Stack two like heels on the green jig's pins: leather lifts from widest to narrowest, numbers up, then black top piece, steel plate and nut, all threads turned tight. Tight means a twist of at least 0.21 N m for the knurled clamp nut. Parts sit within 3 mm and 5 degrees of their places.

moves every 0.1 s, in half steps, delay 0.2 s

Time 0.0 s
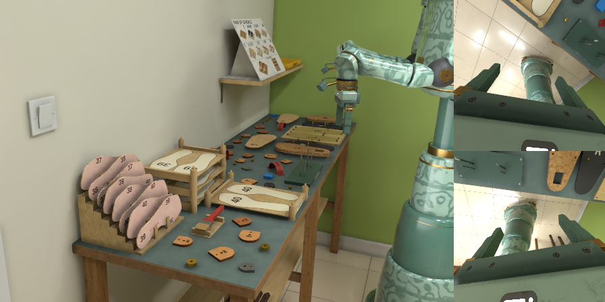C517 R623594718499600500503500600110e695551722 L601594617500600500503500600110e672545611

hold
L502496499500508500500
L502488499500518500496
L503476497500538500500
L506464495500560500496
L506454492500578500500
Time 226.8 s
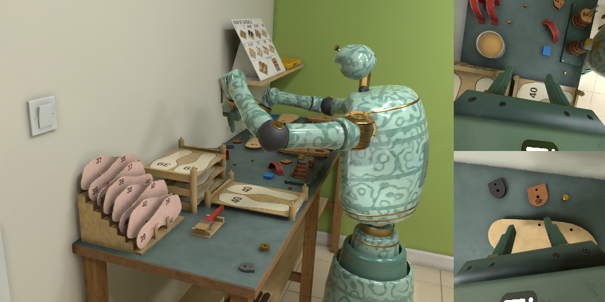C517 R531649794457590500500500600057e627611795 L519610659517590540592500461065e540590578

R453512513
R463518512
R472524510
R482526513
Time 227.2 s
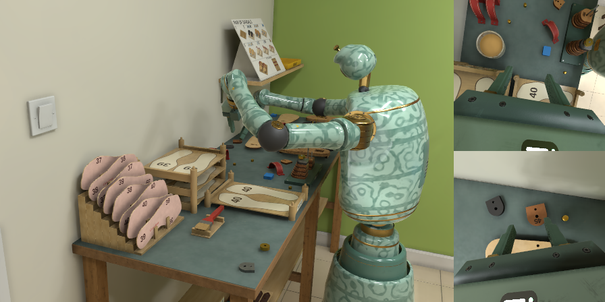C517 R521652797456590499499501600057e616612790 L519610659517590540592500461065e540590578

R490526513
R496522514
R498516510500500500460
R500506506500500500460
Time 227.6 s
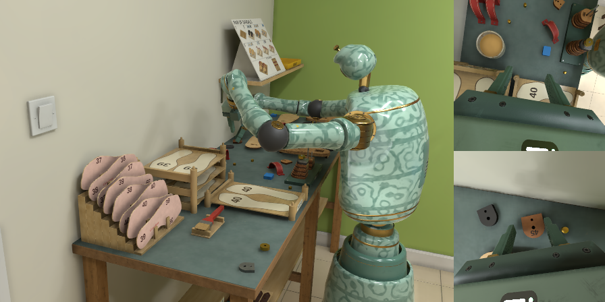C517 R516657800456590499499501600057e611613786 L519610659517590540592500461065e540590578

R500504500500500500460
R500504500502500499490
R500504500500500500490
R500500497500500500490
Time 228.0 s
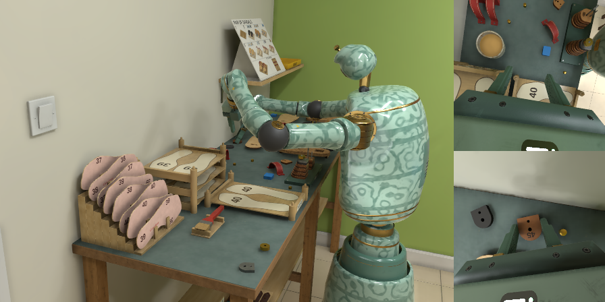C517 R516658801456590499499500600044e611614785 L520610659517590540592500461065e540590578

R502494493
R505480488
R510468487
R517462489
R522464492
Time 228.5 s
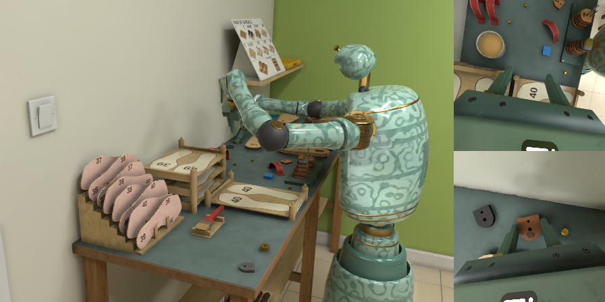C517 R516657800456590499499500600044e611614786 L519610659517590540592500461065e540590578

R531472497
R537480495e538488526
R545486488
R548490483
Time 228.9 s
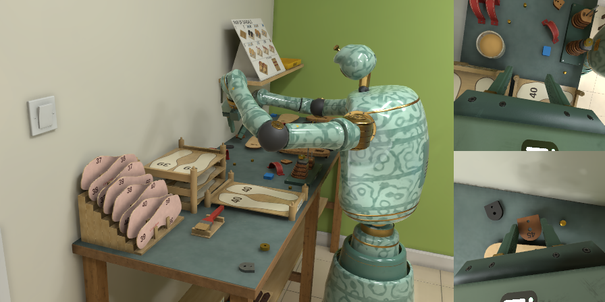C517 R520650798456590499499500600044e616612790 L519610659517590540592500461065e540590578

R550492482
R549492480
R550490479
R552488475
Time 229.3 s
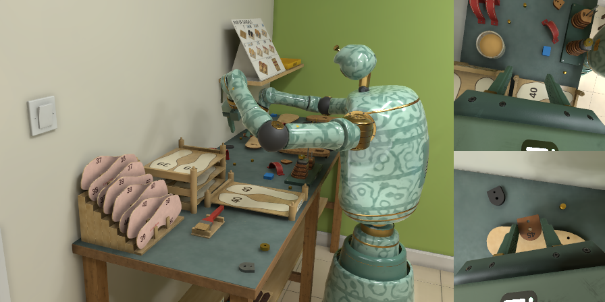C517 R530648795456590500499500600044e626610795 L519610659517590540592500461065e540590578

R554482462
R557478447
R563474429
R569474414
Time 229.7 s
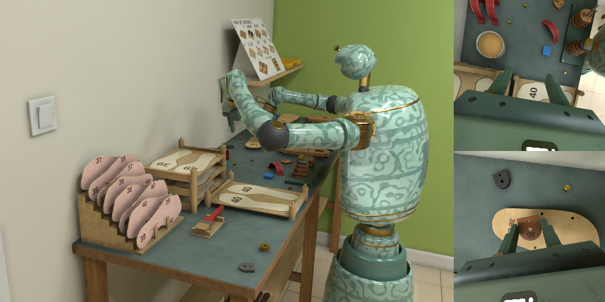C517 R540646790456590499499500600044e636609799 L519610659517590540592500461065e540590578

R571484407
R568494406
R556504421
R542508438
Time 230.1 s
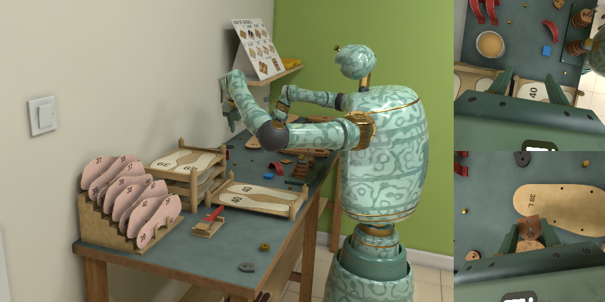C517 R554641774456590500499500600044e644606801 L519610659517590540592500461065e540590578

R524506464
hold
hold
hold
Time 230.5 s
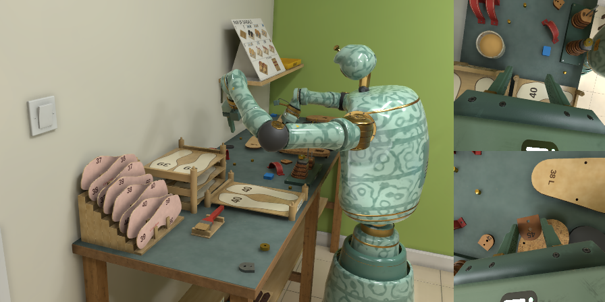C517 R563643761456590499499500600044e646606801 L519610659517590540592500461065e540590578

hold
L502498499
R502488499e499490498 L502488499e503490500
R502472499e502476496 L504472499e507472502
R503454500e505462493 L504454499e510456502
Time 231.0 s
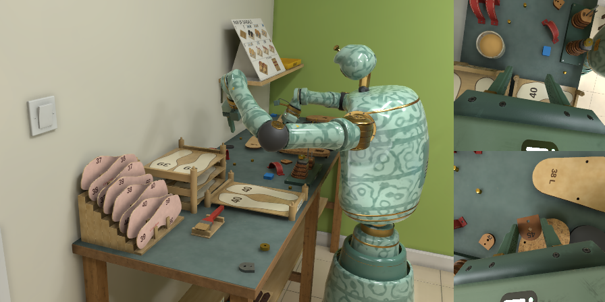C517 R563643761456590499499501600044e646606801 L519610659517590540592500461065e540590578

R504444499501500502500e504456492 L504444499e509448505
R502448499e504458492 L502446499e509452505
R500452500e504456492 L500450500e509452505
R500456500e504456492 L500456500e511454504
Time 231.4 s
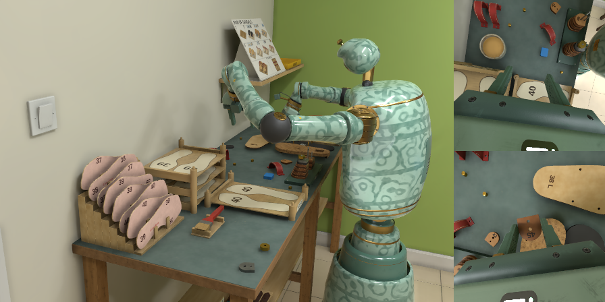C517 R563634760456590499499500600044e647599800 L520601658517590540592500461065e541582579

R502456499e504456492 L500458500e510454502
R500458500e504458492 L500458500e508456504
R500466500e504462492 L498466501e508460504
R500482500499500498500e503474495 L498480501e507472502
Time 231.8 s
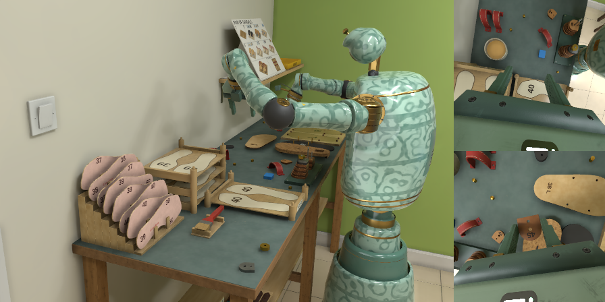C517 R563624760455590500499500600044e648590799 L520592658517590540592500461065e543572580

L498496501
hold
hold
hold
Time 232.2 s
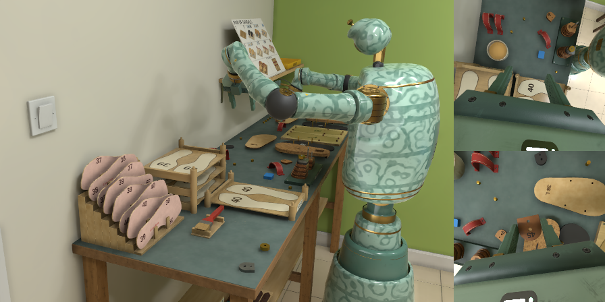C517 R563620760456590499499500600044e648584797 L520587659517590540592500461065e545566580

hold
R502498512 L509506508498502501500
R502498527 L518518521495504504500
R505500546 L533534543492508506500
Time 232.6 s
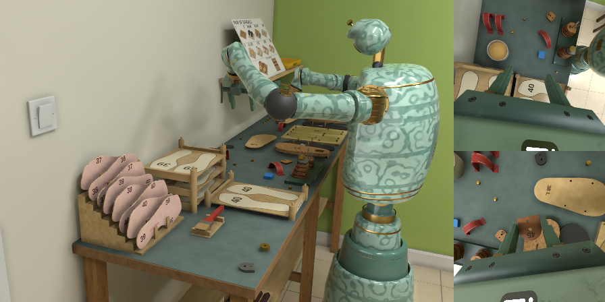C517 R563620761456590499499500600044e648584798 L519587659517590540592500461065e545567580

R507498562 L546548561492510509497
R506498563501502502500 L556560576489514512500
R505498553 L561566582486516512500
R503500531 L564570585488516510500
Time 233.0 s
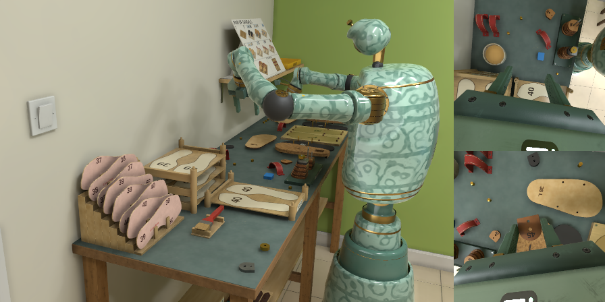C517 R564620769456590499499501600044e653584798 L525594667515592535590502456062e543569585

L565570584488516510497
L564568582488516510500
L562568583488516510500
R502498499 L564568585488518510500
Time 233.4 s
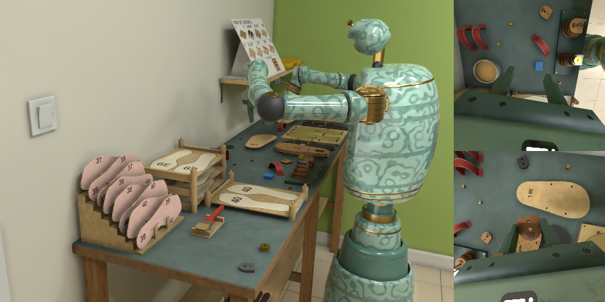C517 R564620777456590500500500600044e656583799 L538609684511596524584504446059e539573601

L564570585488518510497
L562568583488518510500e524532613
L562568583486516509500
L561566582488516507500
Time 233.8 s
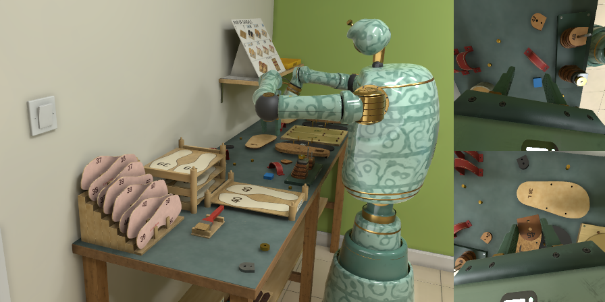C517 R564620776456590500500500600044e656583799 L549621700507599515577504437056e540577623

L558564579488516507500
L548552564490514506500
L537540547494510505500
L519520526497506503500
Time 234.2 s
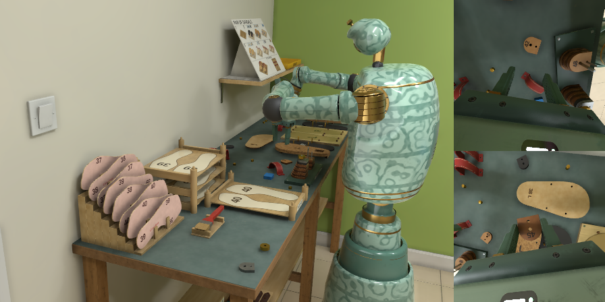C517 R564620776456590500500500600044e656583799 L564637719502600503568501426056e549584646

hold
hold
hold
L500500500
